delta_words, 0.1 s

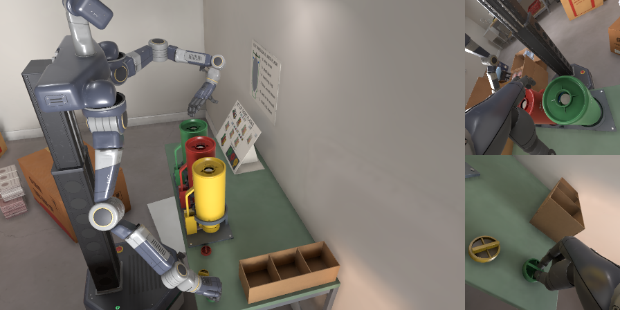R -57 1136 693, 6 100 2, 96 -7 26, 0, tips 15 40 124, 17 55 126, 6 44 68, -10 40 60, -21 40 54. L -127 717 1412, 10 99 -2, 73 -6 68, 96, tips 15 36 106, 21 -130 107, 4 -131 108, -13 -131 105, -31 -125 84. Base. Camera 1779, 1 57 82, 100 -2 0

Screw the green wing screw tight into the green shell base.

R up 15 tipaway 1 ccw 1 tipright 1t502516494i502485494m500500497r500501498l500500498 L right 0t500500500i500500500m500500499r501500500l500500500 B500500500
